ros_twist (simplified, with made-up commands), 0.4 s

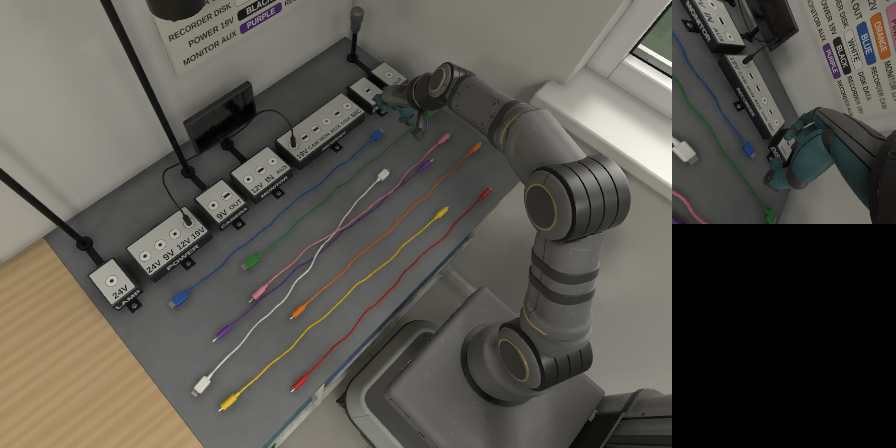R 546 -216 939, 3 -24 -97, 99 13 0, 18, tips 14 18 91, 14 61 91, 5 36 62. Base. Camera 213 326 1655, 29 -34 -90, -69 -72 5

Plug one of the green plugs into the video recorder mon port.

twist: {linear: {x: 0.001, y: -0.058, z: -0.010}, angular: {x: 0.00, y: 0.00, z: 0.00}}
gripper: {position: 0.018}
thumb: {thumb_x: 0.000, thumb_y: 0.000, thumb_z: 0.000}
index: {index_x: 0.000, index_y: 0.000, index_z: 0.000}
middle: {middle_x: 0.000, middle_y: 0.000, middle_z: 0.000}
cmd_vel: {linear: {x: 0.000, y: -0.001}, angular: {z: 0.000}}
